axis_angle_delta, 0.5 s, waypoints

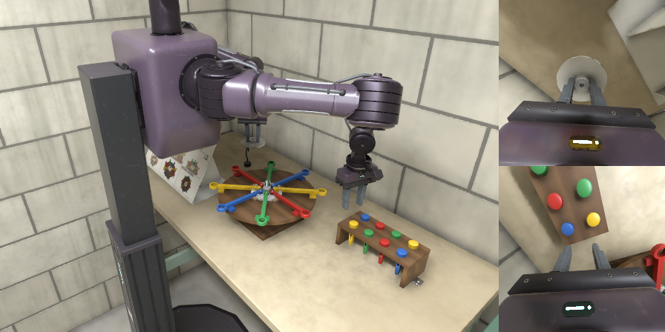R 472 -280 122, 0 0 -100, -98 19 0, 40. L 460 239 144, 0 0 -100, -76 65 0, 29. Base. Camera -287 -877 743, 48 74 -47, 83 -55 -1

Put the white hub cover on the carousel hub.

right position: 0.0 -0.1 0.0
left position: -8.3 -17.2 2.6; rotation: -0.53 0.84 -0.15 0.3; gripper: 0.0
base: 0.0 0.0 0.0
